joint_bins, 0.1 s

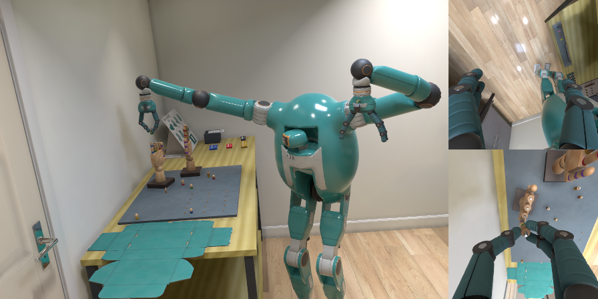R joints 94 93 -58 37 81 -115 -159, 357 -706 1167, -2 -1 -100, -55 84 0, 5, tips 0 -11 145, 12 12 146, -12 11 146. L joints 95 92 -50 107 -65 113 -45, 367 348 1178, 0 0 -100, 0 -100 0, 126, tips 0 75 145, 12 -74 147, -12 -74 147. Torso joints 475. Base. Camera 1791 761 1560, -79 -56 -26, -56 82 -11

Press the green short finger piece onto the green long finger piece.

128 128 128 128 128 128 128 0 128 128 128 128 128 128 128 128 128 128 128 128 128 128 128 128 255 128 128 128 128 128 128 128 128 128 128 128 128 128
